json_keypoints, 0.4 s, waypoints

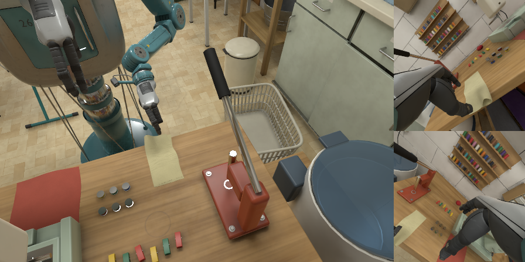R 458 89 344, 0 0 -100, 100 0 0, 96, tips 15 -12 123, 21 106 124, 4 106 125. L 409 209 57, 44 4 -90, -89 -8 -44, 35, tips 15 -13 125, 15 -81 125, 6 -44 75. Camera 919 192 646, -60 17 -78, 33 94 -4
{"right": {"points": [458.2, 88.7, 463.7, 399.9, 88.6, 343.8, 515.9, 88.8, 343.6], "thumb": [15.0, -12.0, 123.1], "index": [21.2, 105.6, 124.3], "middle": [4.0, 106.3, 125.3]}, "left": {"points": [356.0, 204.2, 164.8, 384.0, 206.4, 45.0, 433.0, 210.9, 69.0], "thumb": [15.3, -12.6, 124.7], "index": [14.8, -80.7, 125.3], "middle": [6.4, -43.8, 74.6]}}

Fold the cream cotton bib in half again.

{"right": {"points": [458.1, 88.8, 464.1, 400.2, 88.8, 344.0, 516.2, 88.8, 344.1]}, "left": {"points": [313.9, 210.4, 131.7, 369.1, 208.6, 21.6, 412.0, 207.1, 57.3], "thumb": [15.6, -12.6, 125.1], "middle": [6.4, -43.9, 74.7]}}
